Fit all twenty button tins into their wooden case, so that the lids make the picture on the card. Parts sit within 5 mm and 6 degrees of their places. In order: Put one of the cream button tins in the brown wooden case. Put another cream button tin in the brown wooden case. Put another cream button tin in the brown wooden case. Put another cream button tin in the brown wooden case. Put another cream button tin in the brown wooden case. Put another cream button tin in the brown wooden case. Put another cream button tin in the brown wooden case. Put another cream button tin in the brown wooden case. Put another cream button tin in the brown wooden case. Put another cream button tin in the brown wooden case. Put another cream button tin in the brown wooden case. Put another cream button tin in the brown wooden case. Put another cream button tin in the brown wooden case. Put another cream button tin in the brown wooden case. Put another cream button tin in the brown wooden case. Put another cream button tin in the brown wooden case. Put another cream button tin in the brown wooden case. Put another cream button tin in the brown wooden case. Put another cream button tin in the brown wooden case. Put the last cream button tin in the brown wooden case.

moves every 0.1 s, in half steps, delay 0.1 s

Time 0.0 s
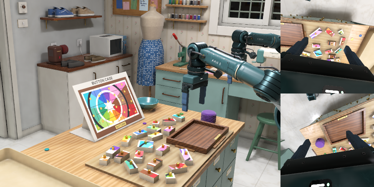C518 R620597635500600500435500424110e688554664 L554600542500600500435500424110e603561488

hold
R500496500 L500496500
R500486500e500486500 L500486500e500486500
R500470500e500468500 L500470500e500470500
R500458500e500458500 L500458500e500458500
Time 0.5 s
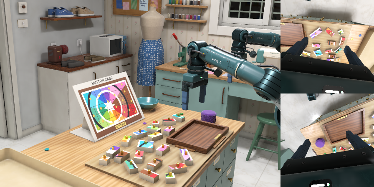C518 R619595635500600500435500424110e688553664 L554597542500600500435500424110e604560488

R500448500e500456498 L500448500e502454502
R500450500e500456498 L500450500e502454502
R500456500e500458500 L500456500e500456500
R500458500e500458500 L500458500e500458500
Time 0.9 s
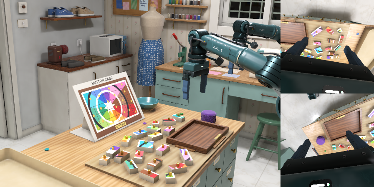C518 R620585635500600500435500424110e688544664 L554587542500600500435500424110e604551489

R500458500e500458500 L500458500e500458500
R500458500e500458500 L500458500e500458500
R500458500e500458500 L500458500e500458500
R500458500e500458500 L500460500e500458500
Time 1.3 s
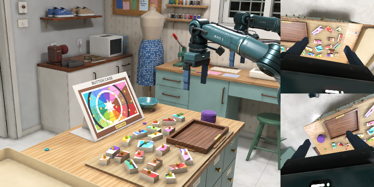C518 R620575635500600500435500424110e688535664 L554577543500600500435500424110e604541489

R500460500e500458500 L500460500e500460500
R500466500e500460502 L500464500e498462498
R500476500e500466504 L500476500e498468496
hold
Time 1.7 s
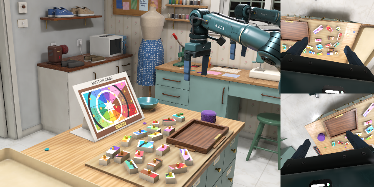C518 R620567635500600500435500424110e688526664 L554569543499600500435499424110e604533489

L500498500
hold
hold
hold
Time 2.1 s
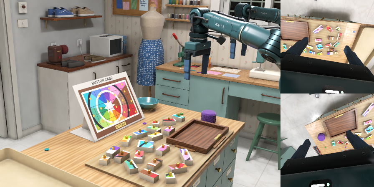C518 R619567635500600500435500424110e688524665 L554569542500600500435500424110e604531488

hold
B501502501
B502504503
B503508506
B504511509
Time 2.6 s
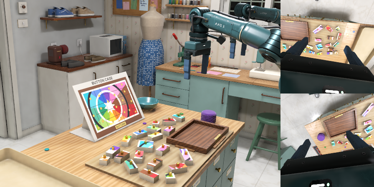C518 R619567634500600500435500424110e687523664 L553569542499600500435499424110e603531488

B505514511
B506517513
B507520516
B509523518
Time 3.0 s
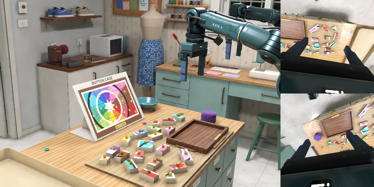C518 R611567628500600500438500422110e678523661 L549569534499600500438499422110e600531482

B510526520
B510528522
B511530523
B512532525
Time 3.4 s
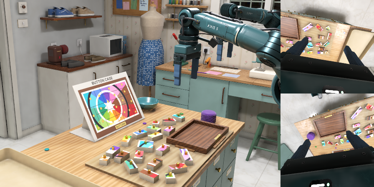C518 R597567617500600500442500418110e663523654 L541569519500600500442499418110e596531470

B512534527
B512536528
B513537528
B514538529
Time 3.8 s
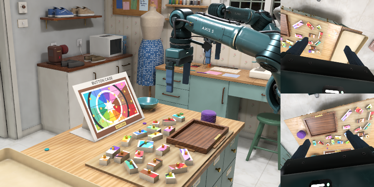C518 R580567601500600500449500414110e643523643 L532569499500600500449500414110e590531454

B514539530
B514540531
B514540532
B514540532
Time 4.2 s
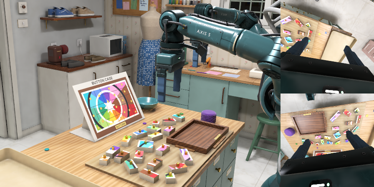C518 R562567582500600500457500410110e621523628 L523569475500600500457500410110e585531436

B514540531
B515539530
B514539530
B514538529
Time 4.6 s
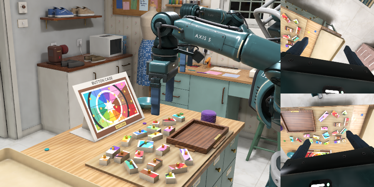C518 R546567559500600500466500406110e600523611 L517569450500600500466500406110e582531417

B513537528
B512535527
B512533526
B512531524
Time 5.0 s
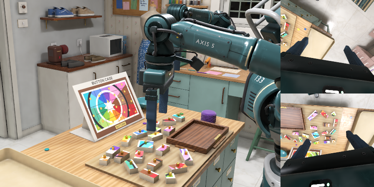C518 R532567537500600500474500403110e582523594 L513569426500600500474500404110e581531399

B511529523
B509527521
B508524519
B508521517
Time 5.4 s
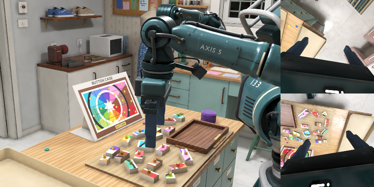C518 R523567519500600500481500402110e568523579 L511569407500600500481500402110e581531384

B507518514
B506516512
B505513510
B504509508
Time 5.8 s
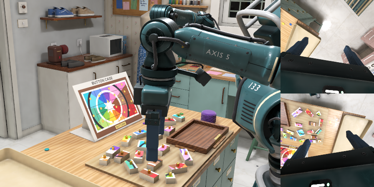C518 R518567507500600500485500401110e560523569 L511569394500600500485500401110e582531375

B502506505
hold
hold
hold
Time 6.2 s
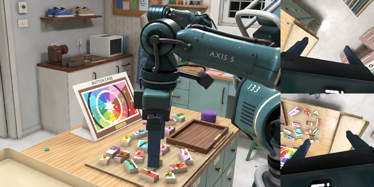C518 R516567503500600500487500401110e557523565 L511569390500600500487500401110e582531371

hold
hold
hold
hold
R501514518500504500460
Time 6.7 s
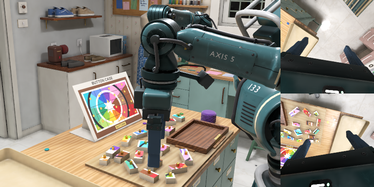C518 R516567503500600500487500401110e558523565 L511569390500600500487500401110e582531371

R502532540500512500460
R503546572500524500460
R504554598500536500460
R506556612500548500460e537518591
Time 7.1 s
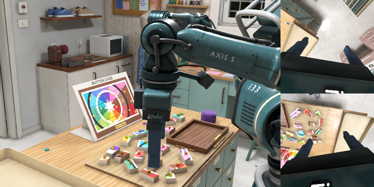C518 R517573511499600500478500403089e559526574 L511569390500600500487500401110e582531371

R506552614500556498460e545518586
R506548614500562498460e547522580
R506548614500566498467e549526574
R506548612500568500500e551526568
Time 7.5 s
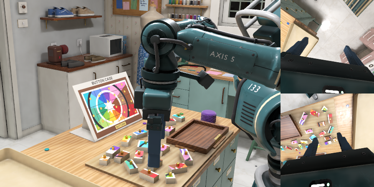C518 R518584536500600500441500419053e568530593 L511569390500600500487500401110e582531371

R506546612500572500500e552528562
R506544612500574500500e552530556
R506544610500576498500e548532548
R506546608502576498500e544540546
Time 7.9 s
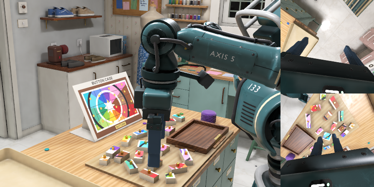C518 R519594560500600500408499461029e579537606 L511569390500600500487500401110e582531371

R504544608502576500500e540550544
R504546610500578500500e540554542
R506546610500578498500e539554535
R506546608502576498500
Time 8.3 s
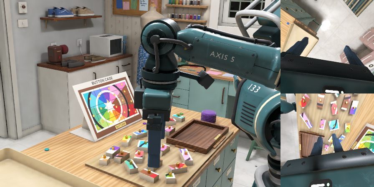C518 R520604584500600500402500518029e588547616 L511569390500600500486500401110e582531371

R504548608502574500500e531548523
R504548610502574500500
R506552612500572500500
R504554610500568500500
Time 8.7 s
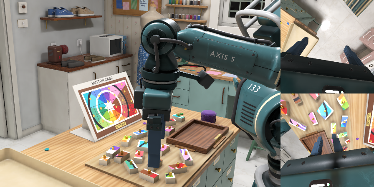C518 R521614608500600500427500568029e595557621 L511569390500600500487500401110e582531371

R504558610502564500500
R504562610502560500500
R504566608502554500500
R502572604502548500500
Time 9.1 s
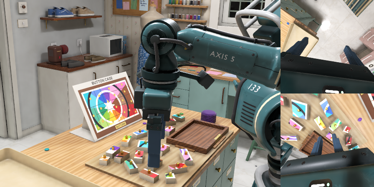C518 R522627632501600500467501595029e596562622 L511569390500600500487500401110e582531371

R500578598502540502500
R499584584502528502500
R500586564502516502500
R497574538502506502500
